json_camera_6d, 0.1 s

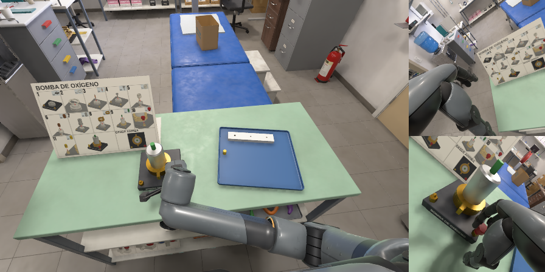R -101 162 666, -1 64 77, -20 -75 63, 33, tips 17 10 123, 26 75 124, 6 44 75, -13 40 67. L -460 10 281, 0 64 77, 43 69 -58, 96, tips 17 13 122, 29 -106 123, 6 -107 125, -18 -107 121. Base. Head -8 50. Camera 679, 0 -64 -77
{"right": {"position": [-0.101, 0.162, 0.666], "rotation": [-0.979, 0.149, -0.140, -0.204, -0.752, 0.626], "gripper": 0.033, "thumb": [0.017, 0.010, 0.123], "index": [0.026, 0.075, 0.124], "middle": [0.006, 0.044, 0.075], "ring": [-0.013, 0.040, 0.067]}, "left": {"position": [-0.460, 0.010, 0.281], "rotation": [0.903, -0.329, 0.275, 0.429, 0.691, -0.582], "gripper": 0.096, "thumb": [0.017, 0.013, 0.122], "index": [0.029, -0.106, 0.123], "middle": [0.006, -0.107, 0.125], "ring": [-0.018, -0.107, 0.121]}, "base": [0.000, 0.000, 0.000], "head": [-0.138, 0.879]}

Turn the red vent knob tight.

{"right": {"position": [-0.093, 0.147, 0.680], "rotation": [-0.984, 0.136, -0.116, -0.179, -0.759, 0.626], "gripper": 0.044, "thumb": [0.017, 0.010, 0.123], "index": [0.028, 0.097, 0.123], "middle": [0.006, 0.044, 0.074], "ring": [-0.013, 0.040, 0.067]}, "left": {"position": [-0.457, 0.008, 0.284], "rotation": [0.903, -0.327, 0.278, 0.429, 0.689, -0.584], "gripper": 0.096, "thumb": [0.017, 0.013, 0.122], "index": [0.029, -0.106, 0.123], "middle": [0.006, -0.107, 0.125], "ring": [-0.018, -0.107, 0.121]}, "base": [0.000, 0.000, -0.002], "head": [-0.136, 0.878]}
